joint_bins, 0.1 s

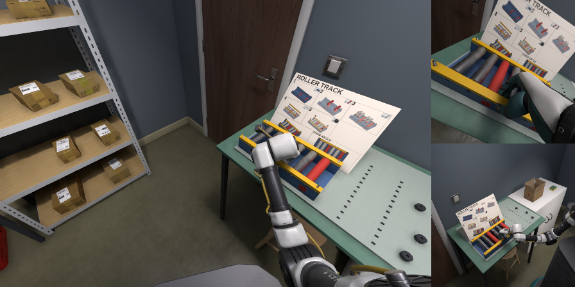R joints 15 11 102 -18 -88 59, 495 -362 84, 18 7 -98, 51 -86 3, 19, tips 15 29 125, 23 63 125, 6 63 126, -10 43 56, -22 41 51. Torso joints 448. Base. Camera 71 -21 653, 69 -14 -71, -20 -98 0

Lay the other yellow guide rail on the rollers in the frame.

128 128 128 128 128 128 65 128 126 128 128 130 128 129 130 128 128 128 128 128 128 128 128 128 128 128
